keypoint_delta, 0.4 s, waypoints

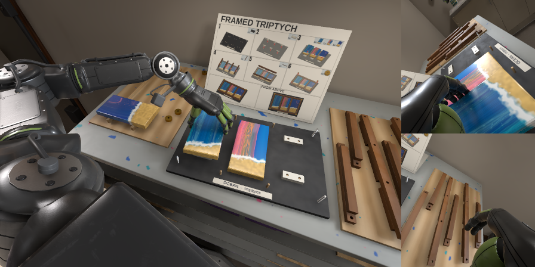R 462 285 99, -1 100 -1, 60 1 80, 66, tips 15 6 124, 24 87 125, 6 87 126, -10 40 66, -21 39 60. L 31 429 382, 13 99 -3, -95 13 28, 96, tips 16 17 120, 21 -94 126, 4 -94 126, -12 -94 121, -28 -90 109. Base. Head 37 50. Camera 496, 0 77 64, 100 0 0

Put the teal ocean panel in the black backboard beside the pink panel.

R500500499500499505496499497t500500500i500500500m500500500r500500500l501500499 L501518497515497496488501505t497493502i500508501m500506500r500504500 B500500500 E499500
